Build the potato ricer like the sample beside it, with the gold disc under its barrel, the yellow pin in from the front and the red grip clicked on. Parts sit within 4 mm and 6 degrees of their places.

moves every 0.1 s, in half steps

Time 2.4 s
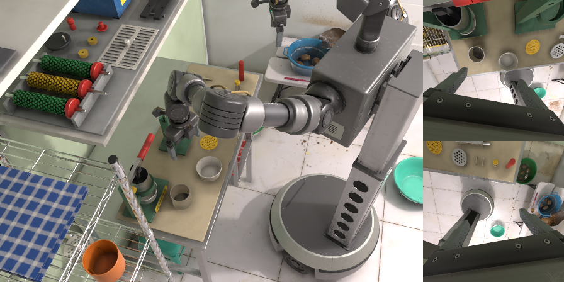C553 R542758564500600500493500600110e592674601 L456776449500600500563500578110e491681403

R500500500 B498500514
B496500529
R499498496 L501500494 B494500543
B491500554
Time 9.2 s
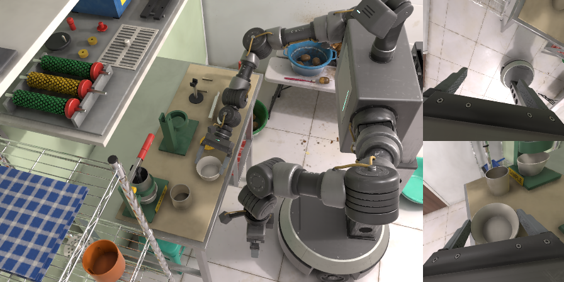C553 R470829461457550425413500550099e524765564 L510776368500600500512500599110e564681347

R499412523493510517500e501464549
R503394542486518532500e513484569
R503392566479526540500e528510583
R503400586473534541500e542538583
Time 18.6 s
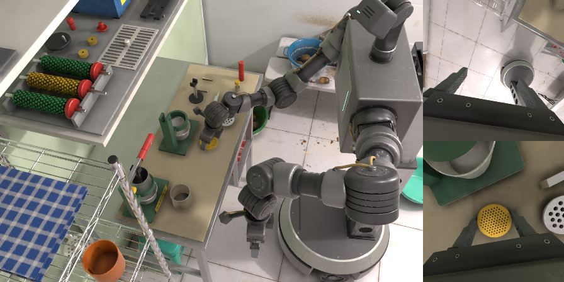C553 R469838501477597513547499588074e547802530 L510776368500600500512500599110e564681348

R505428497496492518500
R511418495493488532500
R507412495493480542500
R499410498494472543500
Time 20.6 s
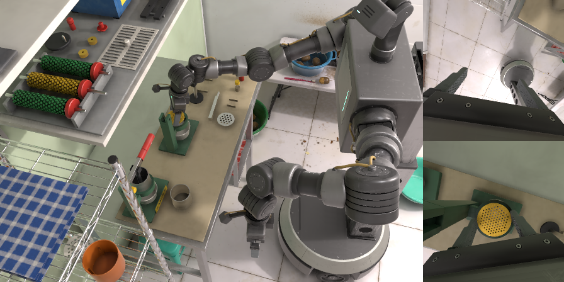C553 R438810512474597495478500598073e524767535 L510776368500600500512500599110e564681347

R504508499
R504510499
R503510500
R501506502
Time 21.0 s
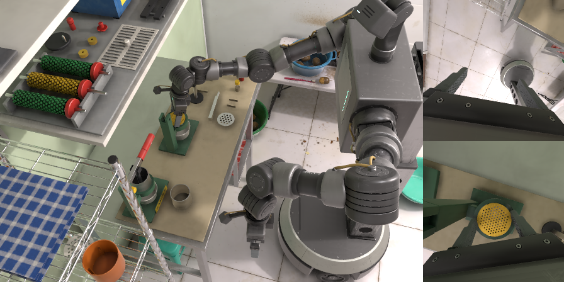C553 R438813512475597495478500598073e524768535 L510776368500600500512500599110e564681347

hold
hold
R500500500500500500513
hold
hold
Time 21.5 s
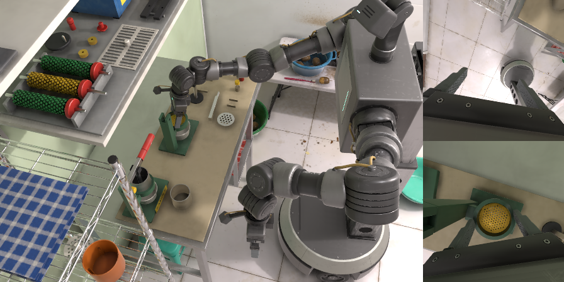C553 R438813512475597495478500598086e524768535 L510776368500600500512500599110e564680347

hold
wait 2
R506476501
R510454507502500503500
R512440533510498515500
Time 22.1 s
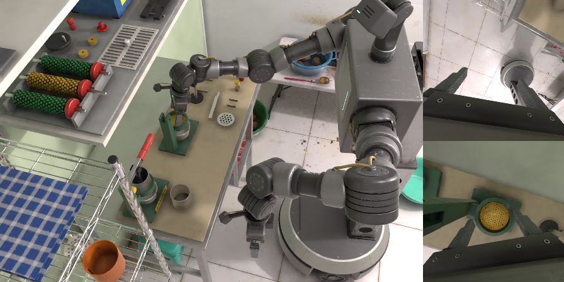C553 R439808512474596495478499598086e525769534 L510776368500600500512500599110e564681347

R509442567523498525500
R506450601530498535500
R504462618534498540500
R506476629532500541500
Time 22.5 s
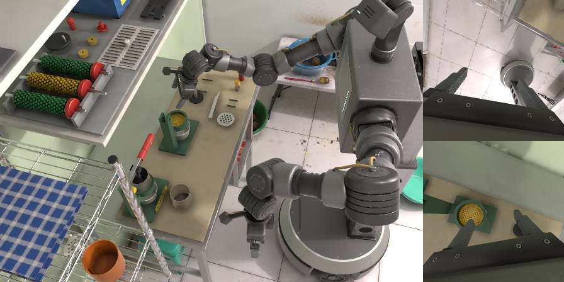C553 R441797530452587513480475595086e530782544 L510776368500600500512500599110e564681347

R509482629525502539500
R515490627519504533500
R517496623514508529500
R521506622506510523500
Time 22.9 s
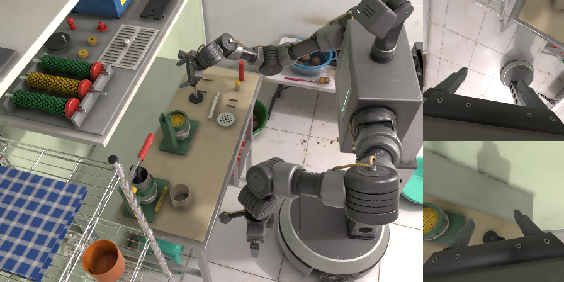C553 R444795557433569527492457590086e540792569 L510776368500600500512500599110e564681347

R525512620500512517500
R531520618493516510500
R536526615486518505500e549524548
R542536613480522497500
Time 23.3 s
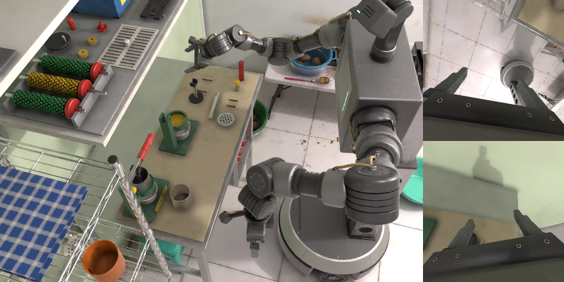C553 R450799582430564531505461592086e551797585 L510776368500600500512500599110e564681347

R545540608475526489500
R548550598468530479500
R552554586463532472500
R551554567462532468500
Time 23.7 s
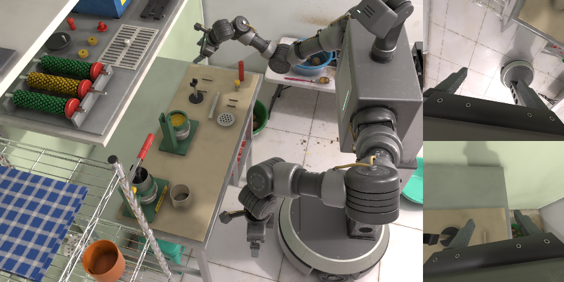C553 R460808603445579528521480596086e551802577 L510776368500600500512500599110e564680347

R548550554464530467500
R541542537469526468500
R535532524475522471500
R524522513481516477500
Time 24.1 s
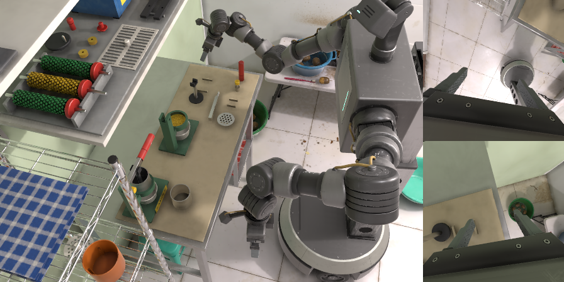C553 R469818612468594516536496593086e545797574 L510776368500600500512500599110e564680347

R516514508487510485500
R510508503494506492500
R503502500498502497500
R500498500
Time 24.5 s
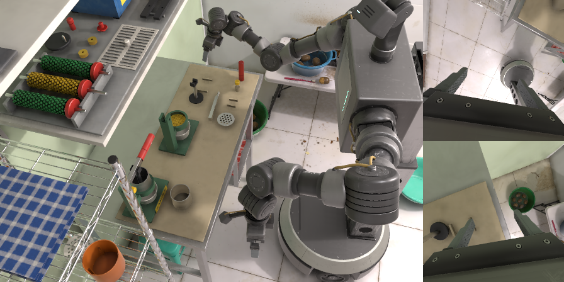C553 R472820613476596511541500591086e544795575 L510776368500600500512500599110e564680347

hold
hold
L499500498
L495504493502500503500
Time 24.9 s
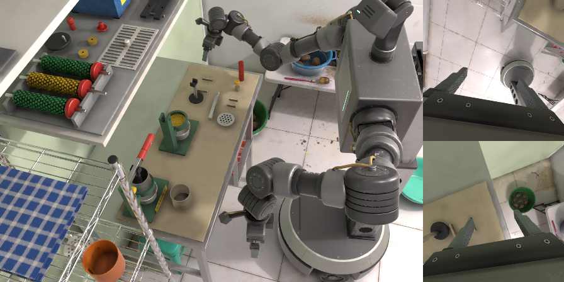C553 R471819613476596511541500591086e544794575 L510776368500600500512500599110e564680347

L493508487504500509500
L489512481507498513500
L484518474509498516500
L479526471510498520500
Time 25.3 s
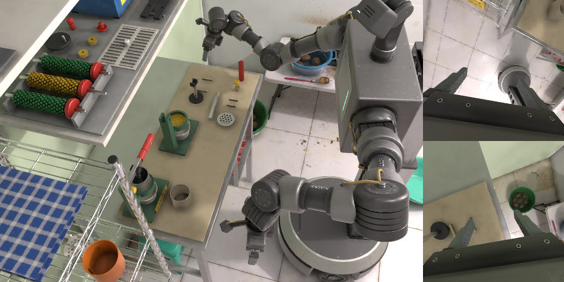C553 R472819613476596511541500591086e544794575 L507779363490599506512496599110e568686342

L475532469511500522500
L472538468510500525500
L466548473511498526500e535592450
L462558481513498528500e528610453
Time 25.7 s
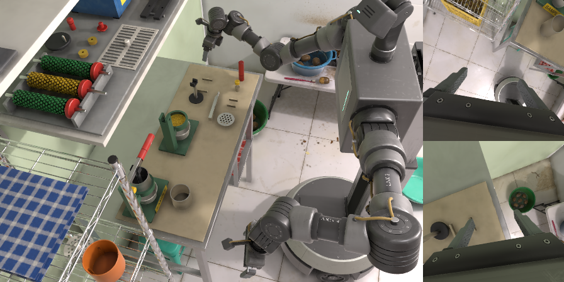C553 R472819613476596511541500591086e544794575 L501788357473595514512489599110e576702331

L456566490511500529500e521618460
L451570503510500527500e512628469
R500502500 L445574520509502526500e502632479
L438574537507504527500e488636494
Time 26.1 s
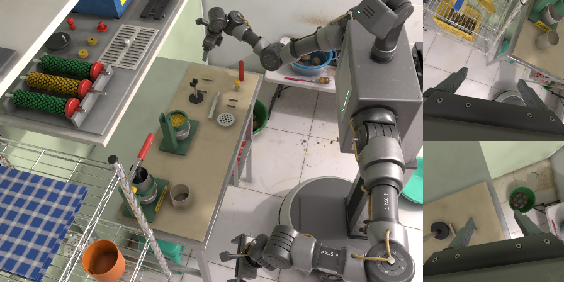C553 R472819613476596511541500591086e544795575 L490803359455587522516484597110e578728325

L431574555506504525500e475634506
L428570574505506524500e464628518
L418560595502510523500e445618532
L424554606501510519500e440610543
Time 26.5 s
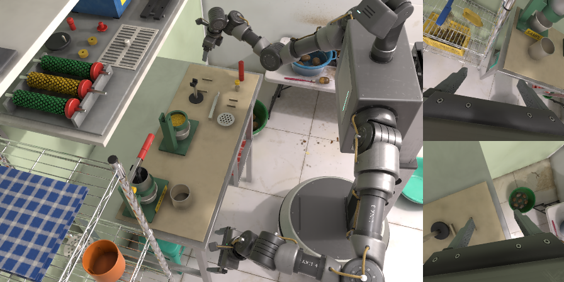C553 R471819613476596511541500591086e544794575 L474817376443577527524485596110e571755328

L425540618500512520500e432600553
L429528625498512518500e432586559
L436516627496514518500e429570563
L443504622494514516500e431554565
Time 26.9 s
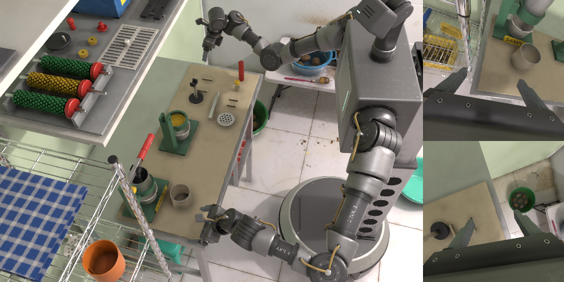C553 R471819613476596511541500591086e544794575 L460823402436570532535490593110e556774341

L451498617495514513500e435544564
L458492606495512513500e443532561
L468488592494510512500e451524552
L476486576495508511500e460516544
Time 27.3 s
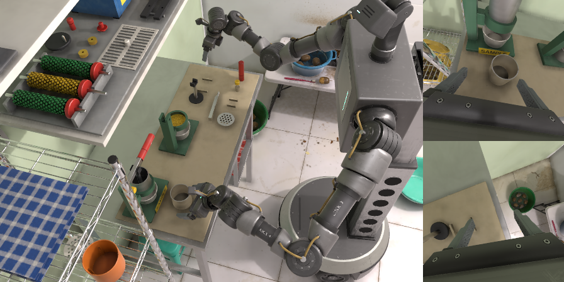C553 R471820613476596511541500591086e544794575 L451821424433566534544497590110e543781354

L485490558497508507500
L489492540498506504500
L494494519
hold
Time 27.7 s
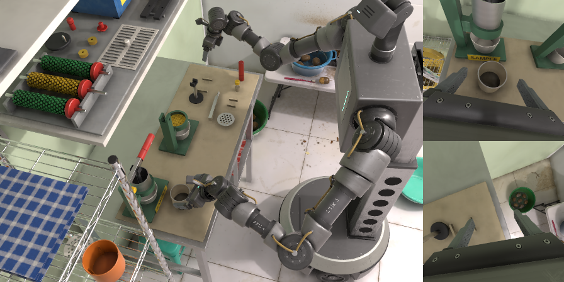C553 R471819613476596511541500591086e544794575 L449820431432564536547500588110e539783359

hold
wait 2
L491516504498500501487
L483532510
L479540512
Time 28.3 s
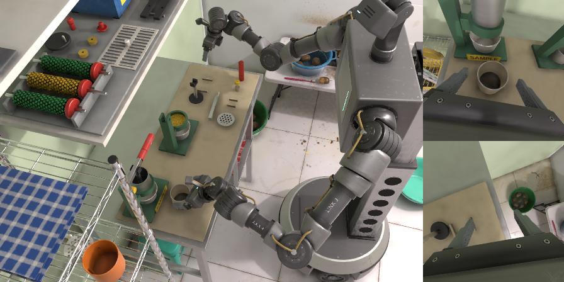C553 R472819613476596511541500591086e544794575 L448823432432564535547501588099e538785361

L480538510
L481534508
L484526509
L489516505
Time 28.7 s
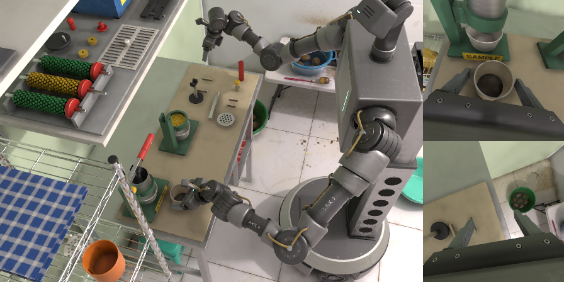C553 R471819613476596511541500591086e544794575 L444830434432564535547500588097e537788365

hold
hold
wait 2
L501500502500500500492
hold
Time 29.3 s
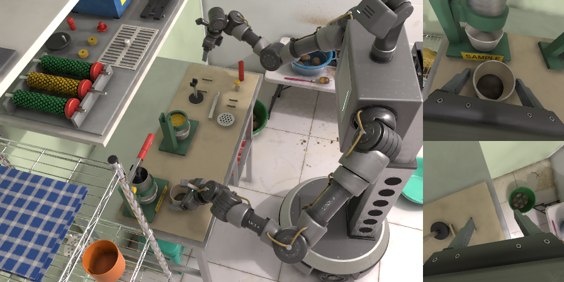C553 R471819613476596511541500591086e544794575 L443831434432564535547501588097e537789366

hold
hold
L500498500500500500492
hold
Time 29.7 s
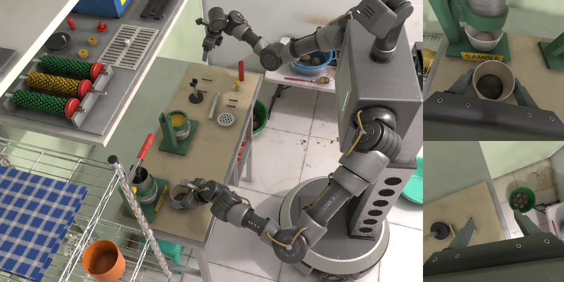C553 R471819613476596511541500591086e544794575 L443831434432564535547501588081e537789366

L500498500500500500492
hold
L500500500500500500492
hold
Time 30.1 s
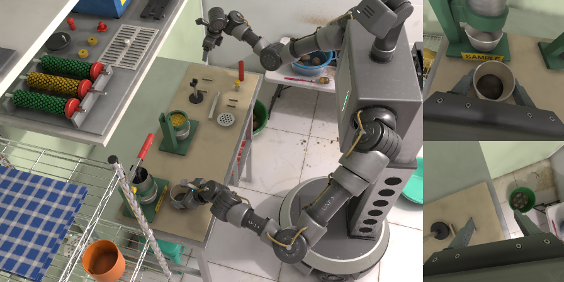C553 R471819613476596511541500591086e544794575 L443831434432564535547500588075e537789366

hold
hold
L502476499
L506452505498500501500
L527440527491498509500
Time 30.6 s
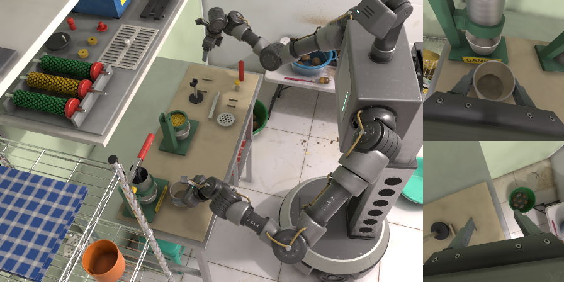C553 R471820613476596511541500591086e544794575 L444825435432564535546502589075e536787365

L555446552483498514500
L571452572478498518500e494510519
L574460582477498519500e485518538
L572466594478498521500e480528558
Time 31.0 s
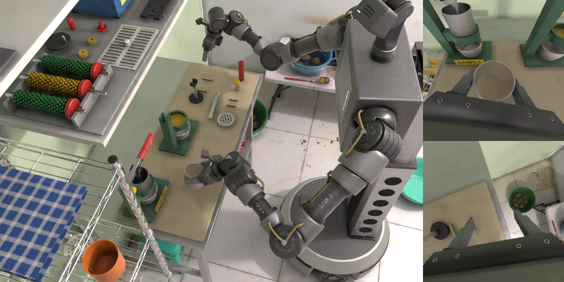C553 R472819613476596511541500591086e544794575 L459816450423559524543522588075e535789369

L567466600478496521500e469522569
L559466606481494518500e443496582
L550466607484492516500e431476596
L536464612489492515500e436482617
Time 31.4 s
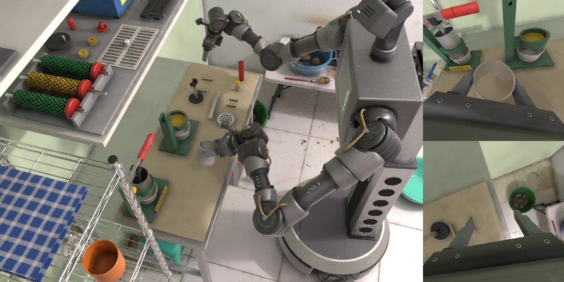C553 R471819613476596511541500591086e544794575 L470809472415550513535538586075e525789386

L521464615495490511500e455496633
L494462615503488505500
L470464610510486500500
L443464600518484494500
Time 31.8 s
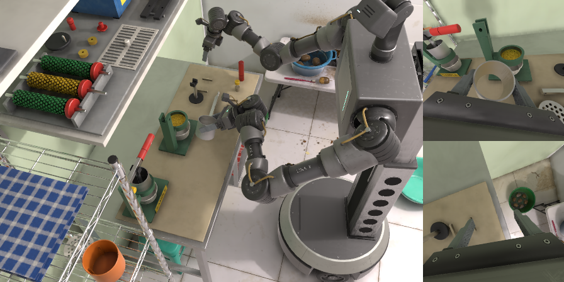C553 R471819613476596511541500591086e544794575 L468801495412548506525536590075e517787414

L423470585525482487500
L404478569530484481500
L398486553532486479500
L402496536530488481500
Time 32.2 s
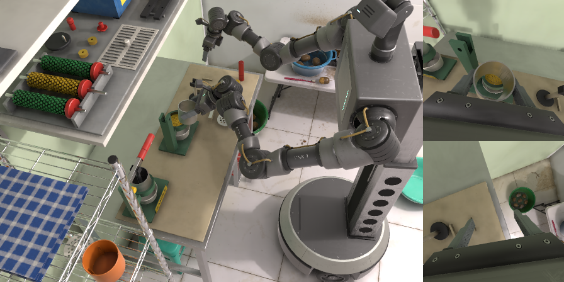C553 R471820613476596511541500591086e544794575 L448797510419559506517513598075e516783434

L418506522527490483500
L441516510518492487500
L462520502511496492500
L483514500506498498500
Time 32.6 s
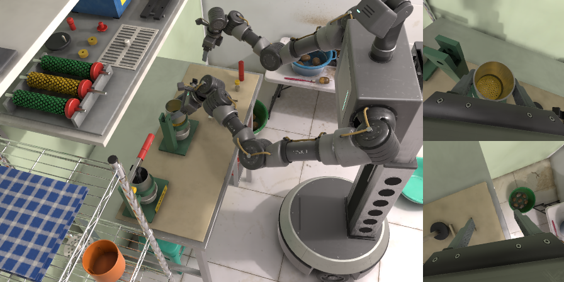C553 R471820613476596511541500591086e544794575 L437801513424565510513501599075e516780441

L493506497
hold
hold
L500504497
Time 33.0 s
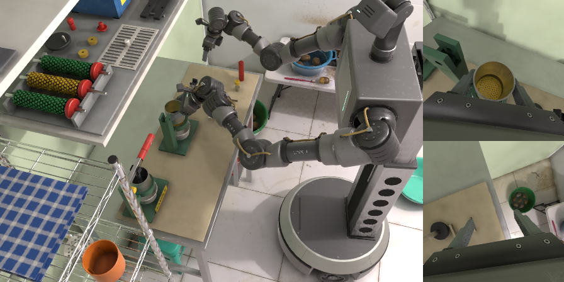C553 R471820613476596511541500591086e544794575 L437801512424564510513500599075e516780441

L500510497
L500514497
L502514499
L502508499
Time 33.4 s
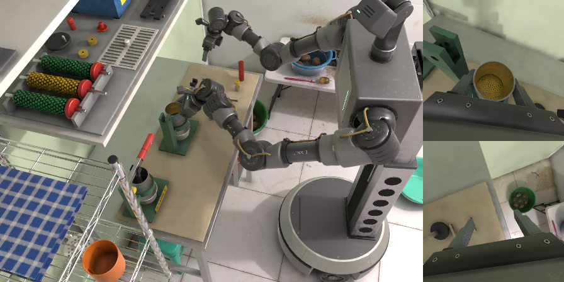C553 R471820613476596511541500591086e544794575 L437805512424564510513500599075e516780441

hold
hold
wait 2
L500510500
L500518500
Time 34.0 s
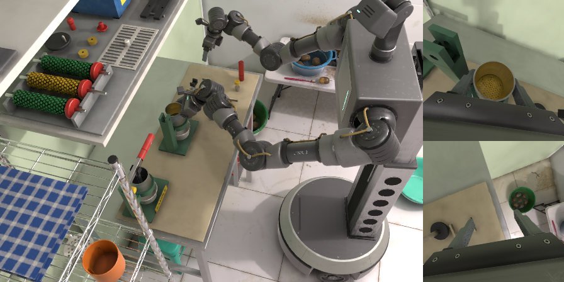C553 R471820613476596511541500591086e544794575 L437805512424564510513500599075e516781440

L502514499
L502504499
hold
hold
L500500500500500500518
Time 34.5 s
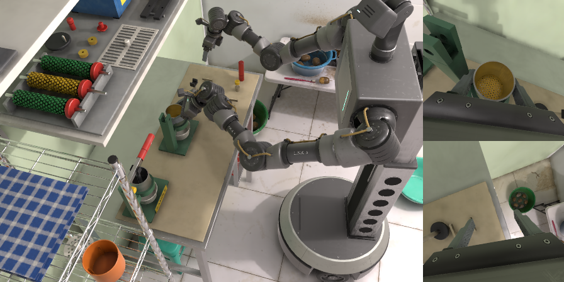C553 R471819613476596511541500591086e544794575 L437807512424564510513500599075e517781440

hold
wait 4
L502500499
hold
hold
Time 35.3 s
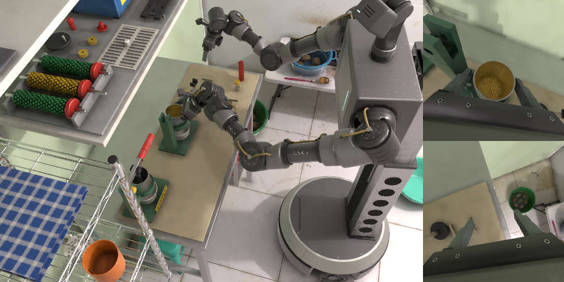C553 R471819613476596511541500591086e544794575 L437807512424564510513500599093e517781440

hold
R498492477504500509474 L516486498
R497484451510502520500 L534472496
R496474419516502533500 L547462493
